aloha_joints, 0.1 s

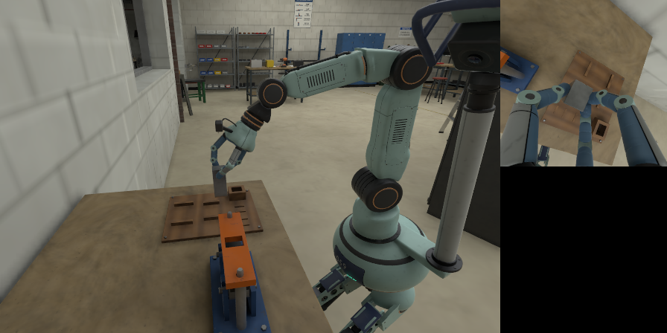R joints 19 -15 109 9 39 82, 454 -133 202, 55 -15 -82, -25 -97 1, 20, tips 0 -31 147, 7 9 142, -8 9 143. Torso joints 108. Base. Camera 656 515 516, -38 -83 -41, -91 42 0
[0.338, -0.259, 1.907, 0.153, 0.686, 1.424, 0.14, 0.000, -0.031, 0.147, 0.007, 0.009, 0.142, -0.008, 0.009, 0.143, 0.108, 0.000, 0.000, 0.000]

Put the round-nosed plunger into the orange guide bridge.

[0.179, -0.242, 1.819, -0.011, 0.758, 1.664, 0.03, 0.000, -0.006, 0.136, 0.010, -0.007, 0.139, -0.007, -0.006, 0.139, 0.108, 0.000, 0.000, 0.000]
